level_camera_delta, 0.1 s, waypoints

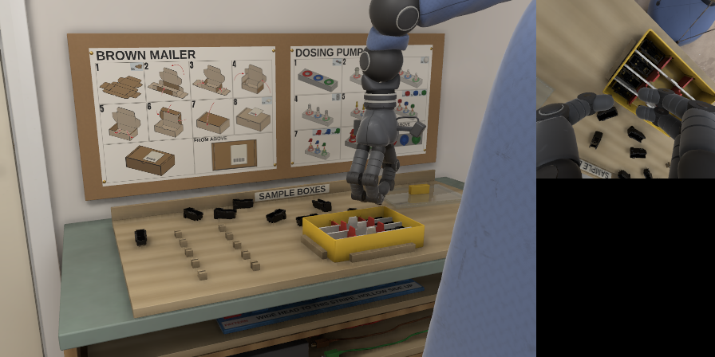R 209 279 928, 0 100 -1, -57 -1 -82, 34, tips 0 -29 159, 15 27 160, -15 27 160. Base. Camera 364, 0 25 97, 100 1 0

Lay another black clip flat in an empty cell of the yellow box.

R489499522500535500499t500499500i500500500m500500500 B500500500
